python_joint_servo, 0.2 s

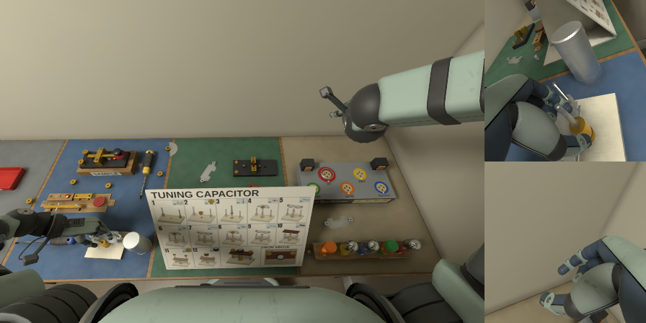R joints 145 22 24 126 51 31 60, 543 -259 332, 53 19 -82, 56 -81 18, 18, tips 13 19 105, 13 60 106, 5 37 62, -8 34 55. L joints 110 64 -17 84 -30 -49 -104, 265 435 50, -27 -18 -95, -47 88 -3, 21, tips 13 -15 104, 13 -61 106, 5 -37 58, -9 -34 54. Torso joints 831. Base. Head 0 58. Camera 123 2 748, 53 0 -85, 0 -100 0
right.servo_j([2.538, 0.377, 0.416, 2.195, 0.898, 0.541, 1.055])
right.gripper.move(0.018)
right.move_thumb(0.013, 0.019, 0.105)
right.move_index(0.013, 0.060, 0.106)
right.move_middle(0.005, 0.037, 0.062)
right.move_ring(-0.008, 0.034, 0.055)
left.servo_j([1.915, 1.119, -0.292, 1.457, -0.532, -0.851, -1.807])
left.gripper.move(0.021)
left.move_thumb(0.013, -0.015, 0.104)
left.move_index(0.013, -0.061, 0.106)
left.move_middle(0.005, -0.037, 0.058)
left.move_ring(-0.009, -0.034, 0.054)
torso.move(0.831)
base.move(0.000, 0.000, 0.000)
head.move(0.001, 1.013)

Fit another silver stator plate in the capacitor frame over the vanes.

right.move_thumb(0.014, 0.018, 0.105)
left.servo_j([1.958, 1.112, -0.329, 1.471, -0.535, -0.856, -1.800])
left.gripper.move(0.018)
left.move_thumb(0.013, -0.018, 0.105)
left.move_index(0.012, -0.061, 0.105)
left.move_middle(0.005, -0.037, 0.060)
left.move_ring(-0.009, -0.034, 0.055)
head.move(-0.002, 1.011)
